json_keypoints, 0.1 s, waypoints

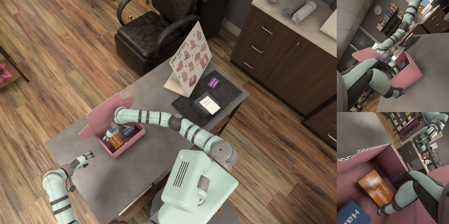R 600 43 44, 18 0 -98, 1 100 0, 70, tips 13 -2 105, 17 80 106, 3 80 105. L 539 217 129, 7 -42 -90, -15 89 -43, 40, tips 13 -13 105, 18 -65 105, 3 -65 105. Base. Camera 76 171 1252, 30 -35 -89, -70 -71 4
{"right": {"points": [579.1, 43.0, 161.8, 599.7, -2.3, 43.7, 600.5, 87.8, 43.7], "thumb": [12.6, -2.3, 104.5], "index": [17.5, 80.5, 105.6], "middle": [3.1, 80.5, 105.1]}, "left": {"points": [530.5, 268.2, 237.6, 534.2, 244.1, 116.3, 542.9, 190.9, 141.8], "thumb": [12.6, -13.1, 104.6], "index": [18.0, -65.3, 105.3], "middle": [3.4, -65.2, 105.5]}, "base": [0.0, 0.0, 0.000]}

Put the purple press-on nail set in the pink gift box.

{"right": {"points": [578.9, 43.1, 209.2, 598.8, -1.5, 90.9, 600.2, 87.6, 91.1], "thumb": [12.6, -0.8, 104.5], "index": [17.4, 80.2, 105.5], "middle": [3.1, 80.3, 105.1]}, "left": {"points": [530.7, 266.7, 237.9, 534.2, 244.3, 116.3, 543.3, 190.2, 141.5], "thumb": [13.1, -12.5, 104.6], "index": [17.9, -64.7, 105.3], "middle": [3.5, -64.4, 105.5]}, "base": [0.1, 0.4, 0.000]}
